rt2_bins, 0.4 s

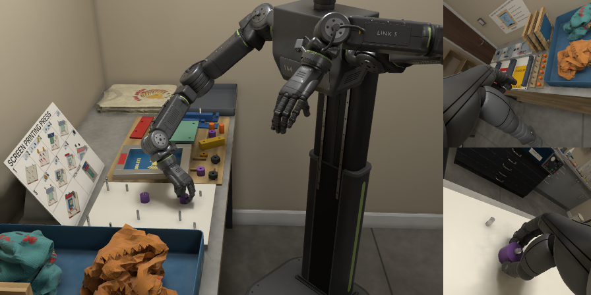R 473 -175 43, 0 0 -100, -26 97 0, 26, tips 13 18 104, 20 56 105, 5 56 106, -8 36 47, -18 35 43. L 501 286 492, 0 0 -100, -100 0 0, 81, tips 13 10 103, 18 -89 104, 3 -90 105, -11 -90 102, -24 -88 86. Base. Camera 1245 927 962, -57 -67 -48, -76 65 -2

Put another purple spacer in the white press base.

0 114 118 147 128 128 144 116 128 122 128 128 136 128 128 136 128 128 127 131 129 127 130 128 128 128 128 128 128 0 128 128 128 128 128 128 128 128 128 128 128 128 128 128 128 128 128 128
